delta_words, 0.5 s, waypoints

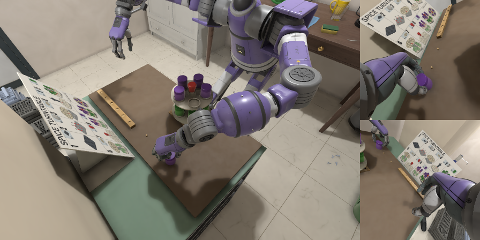R -255 448 745, 0 100 0, -43 0 -90, 50, tips 15 15 125, 24 79 126, 6 79 125, -10 40 66. L -55 591 307, 0 100 0, 100 0 -4, 37, tips 15 -19 125, 24 -69 126, 7 -71 126, -10 -40 66. Base. Camera 652, -2 79 62, 100 3 0

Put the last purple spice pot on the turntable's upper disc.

R tipaway 0 open 1t500500500i500500500m500500500r500500500 L right 1 up 43 away 2 ccw 2 close 17t500490498i499503499m499506498r500500495 B500500500
